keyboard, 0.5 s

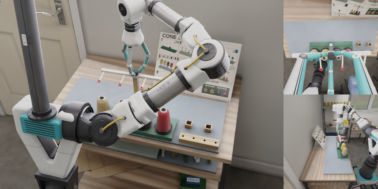R -59 832 1050, 0 100 0, 67 0 -75, 20, tips 0 -16 199, 16 8 199, -13 8 199. Base. Camera 1103, -3 68 74, 100 4 0

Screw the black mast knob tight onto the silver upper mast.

> d1 w1 e57 x15 index -1 1 0
